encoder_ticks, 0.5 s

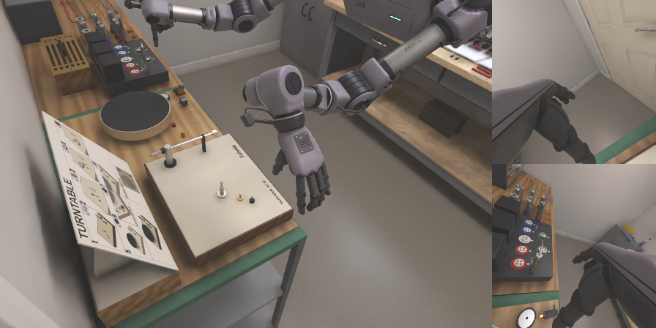R joints 40 33 60 -12 -113 101, 469 -644 1125, 3 -2 -100, -63 -78 0, 72, tips 15 -12 123, 26 105 125, 5 43 74, -11 40 66, -27 37 60. L joints 41 -19 71 -54 -106 75, 592 222 1148, 1 0 -100, -15 -99 0, 96, tips 15 12 123, 26 -105 124, 5 -106 125, -16 -106 122, -40 -102 103. Torso joints 698. Base. Camera 964 512 1697, -44 -53 -72, -79 61 4
2503,2419,2731,1906,762,3200,72,15,-12,123,26,105,125,5,43,74,-11,40,66,-27,37,60,2514,1834,2857,1433,837,2900,96,15,12,123,26,-105,124,5,-106,125,-16,-106,122,-40,-102,103,698,0,0,2048

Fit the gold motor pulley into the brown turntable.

2503,2419,2730,1907,762,3200,71,15,-12,123,26,104,124,5,44,74,-11,40,66,-27,37,60,2514,1834,2856,1432,837,2900,96,15,12,123,26,-105,124,5,-106,125,-16,-106,122,-40,-102,103,698,-19,36,2058
